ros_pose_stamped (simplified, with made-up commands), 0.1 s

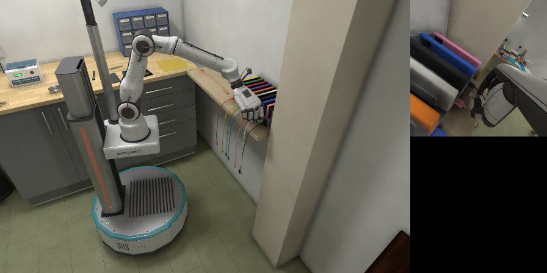R 679 -185 933, 15 1 -99, 39 -92 5, 1, tips 25 50 155, 26 81 157, 9 64 89, -15 61 80, -31 59 72. Base. Camera 241 -1273 1728, 13 78 -61, 98 -18 -1
pose: {position: {x: 0.6788, y: -0.1848, z: 0.9334}, orientation: {x: 0.977, y: 0.201, z: 0.074, w: 0.011}}
gripper: {position: 0.0014}
thumb: {thumb_x: 0.0246, thumb_y: 0.0496, thumb_z: 0.1547}
index: {index_x: 0.0257, index_y: 0.0809, index_z: 0.1566}
middle: {middle_x: 0.0095, middle_y: 0.0637, middle_z: 0.0893}
ring: {ring_x: -0.0146, ring_y: 0.0607, ring_z: 0.0796}
little: {little_x: -0.0312, little_y: 0.0594, little_z: 0.0719}
base: {forward: 0.0000, left: 0.0000, turn_left: 0.000}

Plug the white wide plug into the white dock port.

pose: {position: {x: 0.6790, y: -0.1840, z: 0.9334}, orientation: {x: 0.977, y: 0.201, z: 0.074, w: 0.011}}
gripper: {position: 0.0005}
thumb: {thumb_x: 0.0252, thumb_y: 0.0585, thumb_z: 0.1506}
index: {index_x: 0.0270, index_y: 0.0729, index_z: 0.1525}
middle: {middle_x: 0.0095, middle_y: 0.0638, middle_z: 0.0894}
ring: {ring_x: -0.0148, ring_y: 0.0611, ring_z: 0.0793}
little: {little_x: -0.0306, little_y: 0.0594, little_z: 0.0718}
base: {forward: 0.0001, left: 0.0001, turn_left: 0.000}
